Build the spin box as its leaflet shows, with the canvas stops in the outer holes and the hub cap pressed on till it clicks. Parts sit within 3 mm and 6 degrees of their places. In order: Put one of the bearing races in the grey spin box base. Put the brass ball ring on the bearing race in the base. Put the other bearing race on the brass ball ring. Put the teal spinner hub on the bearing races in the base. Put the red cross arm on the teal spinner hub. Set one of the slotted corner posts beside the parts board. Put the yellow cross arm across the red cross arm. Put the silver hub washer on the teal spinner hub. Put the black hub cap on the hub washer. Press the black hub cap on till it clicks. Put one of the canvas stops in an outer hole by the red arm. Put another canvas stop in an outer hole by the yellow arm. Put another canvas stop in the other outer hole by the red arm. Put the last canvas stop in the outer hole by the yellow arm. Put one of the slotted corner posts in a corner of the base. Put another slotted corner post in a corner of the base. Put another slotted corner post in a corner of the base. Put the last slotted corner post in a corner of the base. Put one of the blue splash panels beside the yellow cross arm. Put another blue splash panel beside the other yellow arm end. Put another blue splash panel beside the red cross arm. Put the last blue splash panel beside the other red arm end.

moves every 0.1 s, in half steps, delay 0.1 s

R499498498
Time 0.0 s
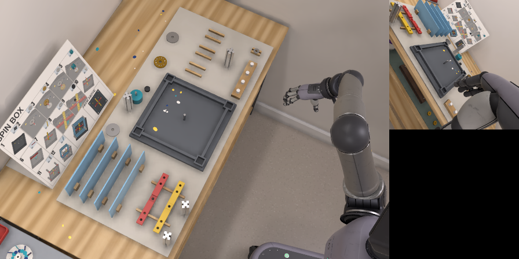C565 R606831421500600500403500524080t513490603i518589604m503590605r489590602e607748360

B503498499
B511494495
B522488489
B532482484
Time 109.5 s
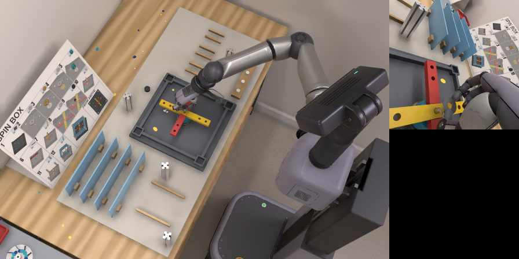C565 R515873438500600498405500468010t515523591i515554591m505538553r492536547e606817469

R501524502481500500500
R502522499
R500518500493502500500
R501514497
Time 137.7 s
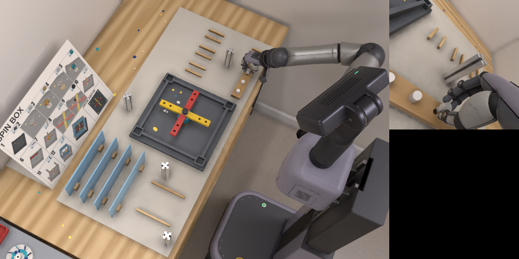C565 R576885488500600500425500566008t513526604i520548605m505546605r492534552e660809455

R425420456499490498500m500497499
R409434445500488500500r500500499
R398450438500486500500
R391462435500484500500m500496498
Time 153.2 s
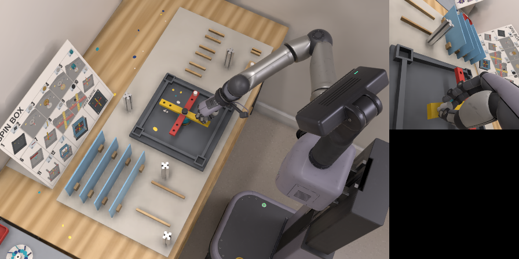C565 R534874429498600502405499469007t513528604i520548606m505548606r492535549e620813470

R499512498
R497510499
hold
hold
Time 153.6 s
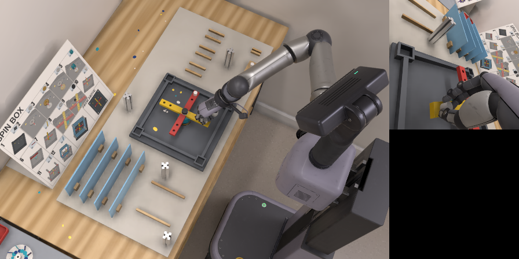C565 R533876429498600502405499469007t513528604i520548606m505548606r492535549e620814470

Rt499506498m500496497
hold
hold
hold
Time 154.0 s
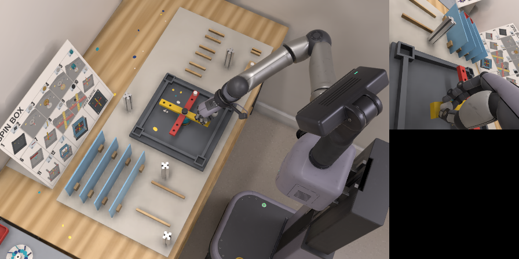C565 R533876429498600502405499469007t513528604i520547606m505548605r492535549e620814470

R499498498t500503499i499498499m500498499
R499496498t501500500i500501500m500500501
Rt500499500i500502500m500502500
R501492497t500498500i500503500m500503500
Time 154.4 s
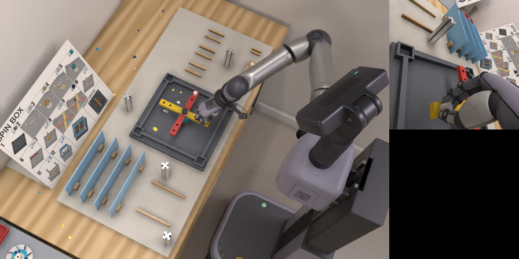C565 R533876429498600502405499469009t513527605i520548606m505549606r492535549e620814470

R502482499t500496500i500504500m500504499
R505468504500498500500t500492500i500510500m500508500r500500502
R518460526500490500500t500495500m500508500r500499504
R536460548500482500500i500506500r500499504
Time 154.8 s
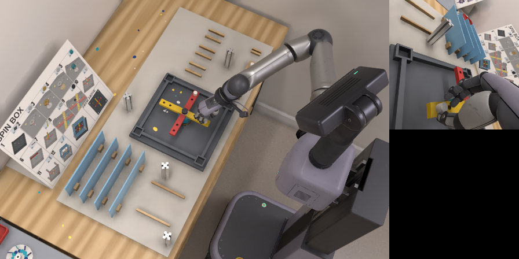C565 R534873429498600502405499468021t513522605i520555606m505555605r492535550e621813470

R554472575500474500500r500499504
R567484593499470498500
R573494603499466498500
R575502607499464498500
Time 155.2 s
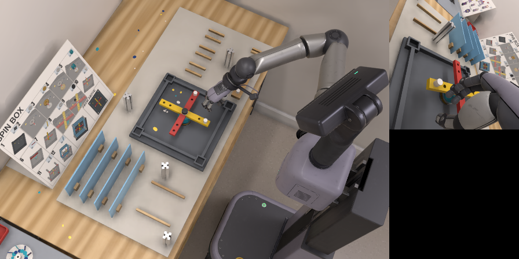C565 R542869442498600502410499456026t513520605i520559606m505559605r492534555e632811468

R573506608500462500500
R573510608500462500500
R573512608500462500500
R575516607499464498500
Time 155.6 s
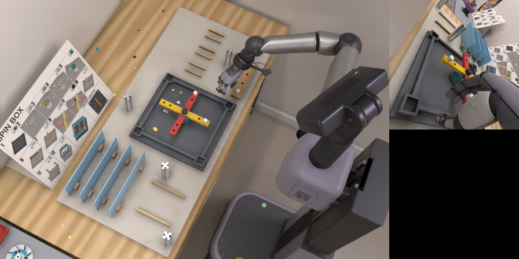C565 R555870460498600501421499438026t513520605i520559606m505559605r492534555e643810465

R575518607499464498500
R575520607499464498500r500500501
R573524608501464497500
R572528606501464497500
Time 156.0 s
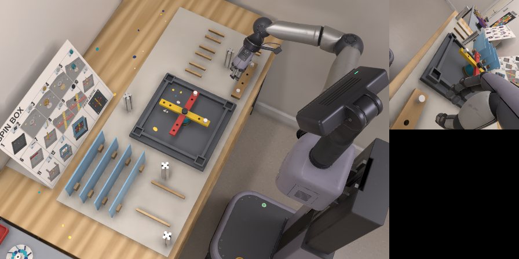C565 R567873478499600500435499424026t513520605i520559606m505559605r492534555e644811464

R569534601502466499500
R563540590502468499500
R547542567502476499500
R531542544501484497500
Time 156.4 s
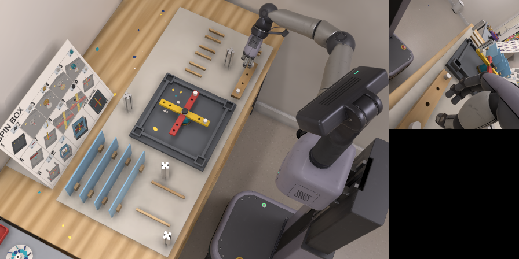C565 R578879494499600500451499413026t513520605i520559606m505559605r492534556e638811466

R516528523
R507516508502496499500
R503504501
hold
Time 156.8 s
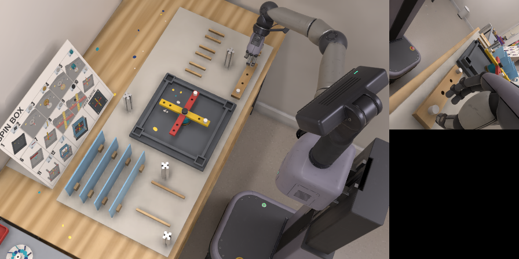C565 R581884498500600500455499411026t513520605i520559606m505559605r492534556e632812468

hold
hold
R501512497
R501524497
R502536496501500497500
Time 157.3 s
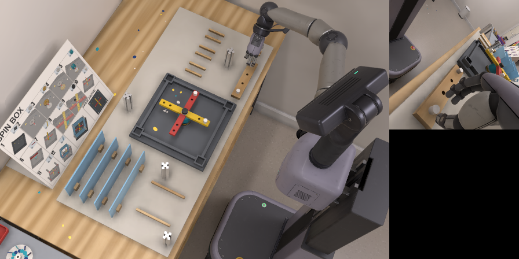C565 R581884498499600500455500410026t513520605i520559606m505559605r492534556e632812468

R501538497
R501530497
R499520498
hold
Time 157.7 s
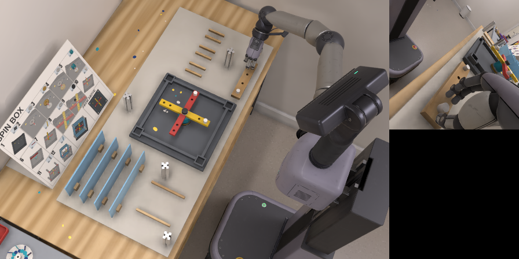C565 R582890498501600500456500410026t513520605i520559606m505559605r492534556e630814468

hold
hold
hold
Rt500505500i500494500m501495500
hold
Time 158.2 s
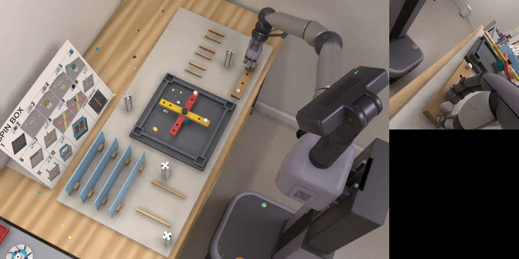C565 R582891498501600500455501410026t513520605i520559606m505559605r492534556e629814469

Rt499505500i499493500m500495500
Rt499504500i499493500m500495500
Rt500504500i500493500m500495500
Rt500505500i500493500m500495500
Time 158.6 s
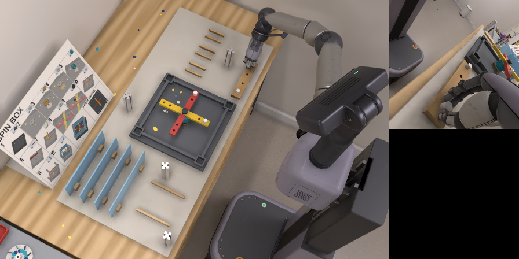C565 R582891498501600500455501410012t512526605i520550606m505552605r492534556e629814469

Rt500501500m500495500
Ri500498499m500495500
Rt501504499i499495498m500499499
Rt501510497i499494498m500498498r500500498
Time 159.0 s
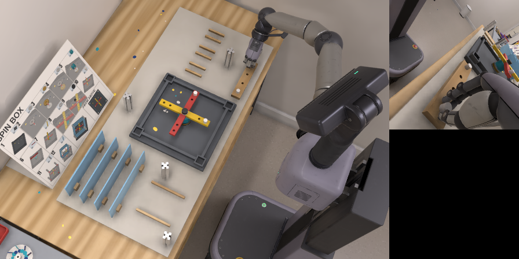C565 R582891498501600500455501410009t512526605i520547606m506547606r492534556e629814469

R502492499t501509498i499495499m500500499
R501476497i499496499r500500497
R498456497t501507498m499498499
R492438491i499495498r500500498
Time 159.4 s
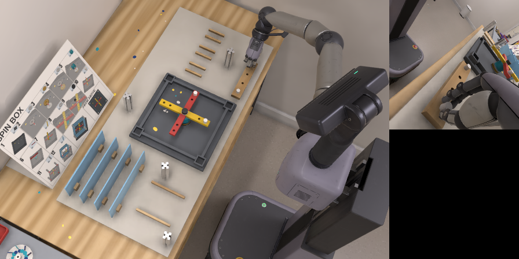C565 R582890498501600500455501410007t512528605i521547606m506549605r492534553e630814468

R481426479
R462420460t502506499m500497499r500501498
R444422440
R429432424
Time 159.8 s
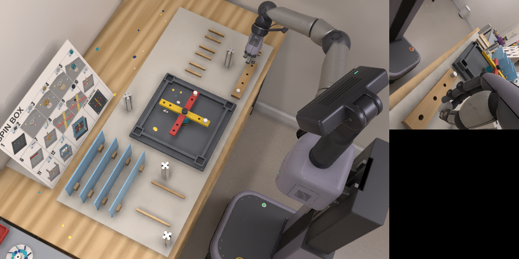C565 R578878495501600500455501411007t511528605i521546606m505548605r492534551e634811467

R417444412t503507498
R411456406i498495498r500500499
R408464404t503508498
R407470402i498494498
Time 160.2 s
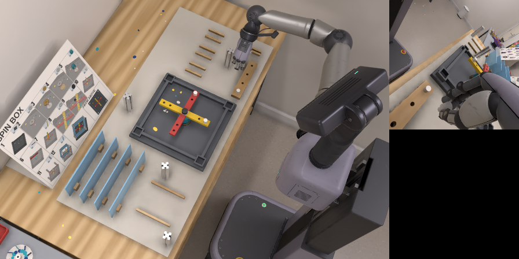C565 R565869481501600501456501410006t512528605i521547606m505548605r492535550e635810467

R406476400
R406480400499502503500r500501499
R406484400e441496510
R406486400e433498509
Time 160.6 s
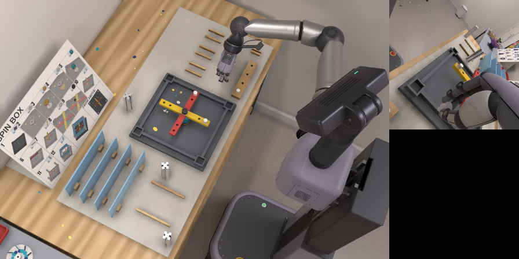C565 R549865465501600501455501411006t512528605i521547606m505548605r492535549e628808469

R406488400
R405490399
R405494399
R405496399
